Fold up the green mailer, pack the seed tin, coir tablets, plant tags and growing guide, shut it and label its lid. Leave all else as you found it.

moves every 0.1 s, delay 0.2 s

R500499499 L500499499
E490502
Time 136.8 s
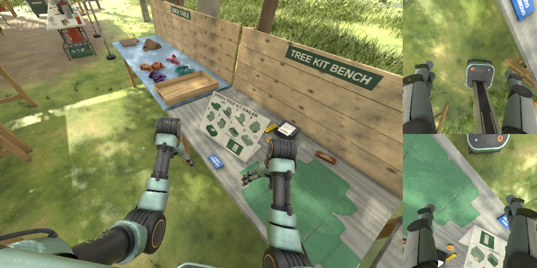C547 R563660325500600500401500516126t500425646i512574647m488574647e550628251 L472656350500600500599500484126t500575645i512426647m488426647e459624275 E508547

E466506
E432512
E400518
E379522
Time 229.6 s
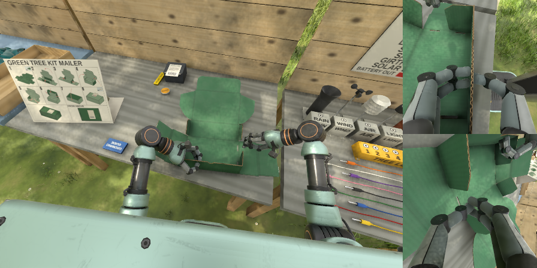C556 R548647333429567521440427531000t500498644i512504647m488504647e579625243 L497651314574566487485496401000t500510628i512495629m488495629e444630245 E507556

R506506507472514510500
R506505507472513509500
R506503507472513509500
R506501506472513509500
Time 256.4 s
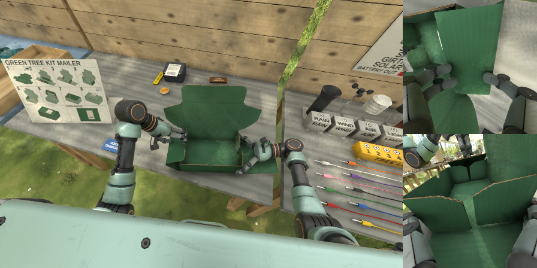C556 R535656327402518505507514599126t500408634i512598632m488599631e574625249 L472640334548587510413546516054t500535632i512458637m488469632e434628261 E507556

Rt500502501i500496502m500497501 L477504491509506474500
Rt500500499i500497501m500499500 L476513491509507474500i500504499
Rt500499500i500499501 L482511495507504482500i500502499
Rt500499500 L492504499
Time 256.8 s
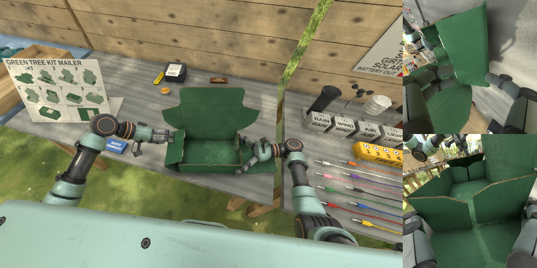C556 R535656327402519505507514599126t500411636i512595633m488596633e575625249 L464638332575564514435570529051t500534631i512466633m488467632e397618252 E507556

R501500499i500499501m500501500 L500500499501500498500
Rt500501500m500501499
Rt500501500i500499501
hold
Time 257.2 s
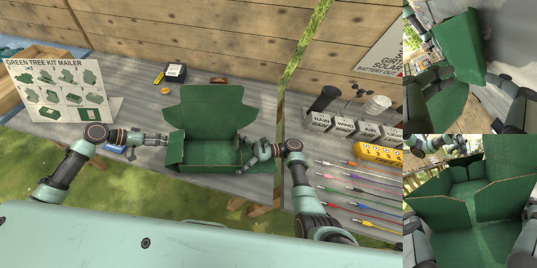C556 R535656327402519504507514599126t500408635i512597632m488598632e575625249 L461640332582555515444576533050t500534631i512467632m488467632e388612247 E507556

hold
L500500499
R501500499i500496502m500499501
hold
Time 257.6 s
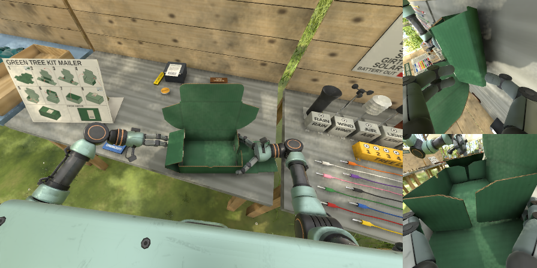C556 R535656327402519505507514599126t500407634i512598632m488598632e575625249 L461640332582555515444576533050t500534631i512467632m488467632e388612247 E507556

hold
Ri500499501
hold
L504505499500499500500
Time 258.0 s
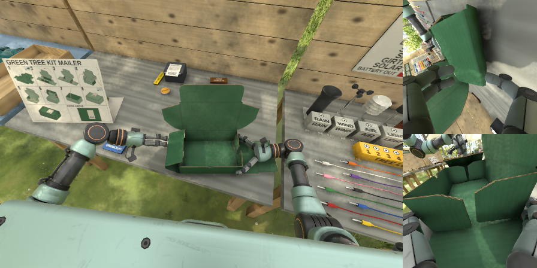C556 R535656327402519505507514599126t500407633i512596632m488597632e575625249 L461640332582555515444576533050t500534631i512467632m488467632e388612247 E507556

L511516498500498499500
Rt500502502i500497502 L517522496500498498500
L518520496500498498500
L518511497
